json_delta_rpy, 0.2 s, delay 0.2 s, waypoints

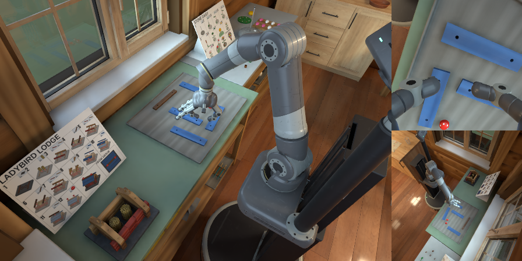R 489 -165 124, 0 2 -100, 92 39 1, 41, tips 0 -35 163, 30 123 158, 0 30 158, -30 123 159. Base. Camera 104 614 1025, 31 -58 -75, -85 -52 4

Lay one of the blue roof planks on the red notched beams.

{"arm": {"position": {"x": -5.3, "y": -64.6, "z": -22.5}, "rotation": {"roll": -0.7, "pitch": -0.4, "yaw": -8.0}, "grip": 0.30, "thumb": {"thumb_x": 0.0, "thumb_y": -2.1, "thumb_z": -1.9}, "index": {"index_x": 0.0, "index_y": 2.1, "index_z": -1.3}, "middle": {"middle_x": 0.0, "middle_y": 4.0, "middle_z": 1.6}, "ring": {"ring_x": 0.0, "ring_y": 1.9, "ring_z": -1.7}}, "base": {"forward": 0.3, "left": 0.0, "turn_left": 0.0}}
